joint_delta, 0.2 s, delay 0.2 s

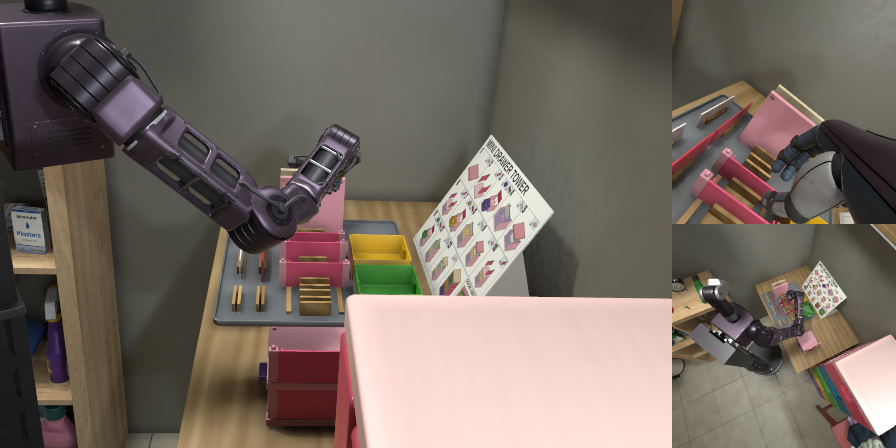R joints 40 22 -39 85 64 -68 -26, 529 -14 941, -4 15 -99, 48 87 11, 18, tips 13 24 105, 20 54 105, 6 55 105, -9 34 55, -18 32 50. Torso joints 757. Base. Camera -201 -1174 1525, 51 75 -42, 84 -54 5

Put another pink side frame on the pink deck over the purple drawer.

R483443485338514575388501t500500500i500500500m500500500r500500500l500500500 B500500500
